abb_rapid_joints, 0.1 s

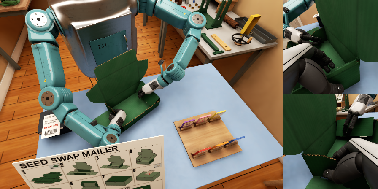R joints 64 21 -62 51 108 -108 -51, 403 -146 31, -77 -11 -63, -14 99 0, 0, tips 13 40 124, 21 51 126, 4 52 125. L joints 86 36 -100 97 119 -51 -35, 387 62 44, -41 -3 -91, -8 100 0, 41, tips 15 -18 125, 21 -75 125, 4 -75 126. Torso joints 255. Base. Camera 759 -196 667, -48 31 -82, 54 84 0
T_ROB_R: MoveAbsJ [63.5,20.7,-61.7,51.4,108.5,-107.8,-51.3], vmax, fine, tool0;
T_ROB_R: g_MoveTo 0.0;
T_ROB_R: Set_thumb [13.2,39.7,123.7];
T_ROB_R: Set_index [20.8,50.8,125.6];
T_ROB_R: Set_middle [4.0,52.4,124.9];
T_ROB_L: MoveAbsJ [85.6,36.5,-100.3,96.9,118.6,-51.1,-34.9], vmax, fine, tool0;
T_ROB_L: g_MoveTo 41.4;
T_ROB_L: Set_thumb [15.0,-18.2,124.5];
T_ROB_L: Set_index [21.2,-74.6,125.2];
T_ROB_L: Set_middle [4.1,-74.5,125.7];
Set_torso [254.7];
Set_base [0.0,0.0,0.0];

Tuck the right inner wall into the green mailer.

T_ROB_R: MoveAbsJ [62.7,19.3,-62.3,46.9,108.9,-109.4,-52.3], vmax, fine, tool0;
T_ROB_R: Set_thumb [18.1,64.8,112.7];
T_ROB_R: Set_index [19.3,33.7,117.7];
T_ROB_R: Set_middle [4.7,43.6,120.5];
T_ROB_L: MoveAbsJ [85.4,36.3,-100.1,96.4,119.1,-51.6,-35.2], vmax, fine, tool0;
T_ROB_L: g_MoveTo 38.3;
T_ROB_L: Set_thumb [15.0,-19.7,124.5];
T_ROB_L: Set_index [21.3,-71.1,125.2];
T_ROB_L: Set_middle [4.1,-73.5,124.7];
Set_torso [253.9];
Set_base [-0.1,0.0,0.0];
